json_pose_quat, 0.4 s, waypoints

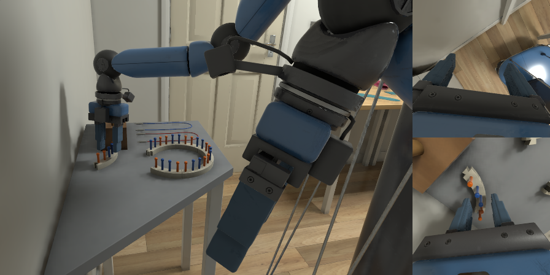R 575 -339 49, 5 11 -99, -91 41 0, 38. L 386 230 214, 34 0 -94, -59 -78 -21, 94. Base. Camera 482 446 397, -21 -90 -38, -98 21 6
{"right": {"position": [0.575, -0.339, 0.049], "rotation": [0.051, -0.544, 0.837, 0.035], "gripper": 0.038}, "left": {"position": [0.386, 0.230, 0.214], "rotation": [0.056, -0.928, 0.330, -0.162], "gripper": 0.094}, "base": [0.000, 0.000, 0.000]}

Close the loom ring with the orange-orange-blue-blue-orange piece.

{"right": {"position": [0.576, -0.340, 0.014], "rotation": [0.049, -0.544, 0.837, 0.031]}}
